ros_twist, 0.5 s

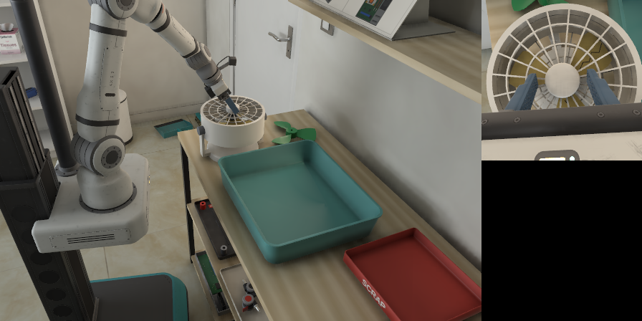R 474 303 196, 51 7 -86, 14 -99 0, 68. Base. Camera 293 -967 866, 14 80 -58, 99 -16 2

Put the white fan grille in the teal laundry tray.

twist: {linear: {x: 0.001, y: 0.000, z: -0.001}, angular: {x: 0.00, y: 0.00, z: 0.00}}
gripper: {position: 0.027}
cmd_vel: {linear: {x: 0.000, y: 0.000}, angular: {z: 0.000}}
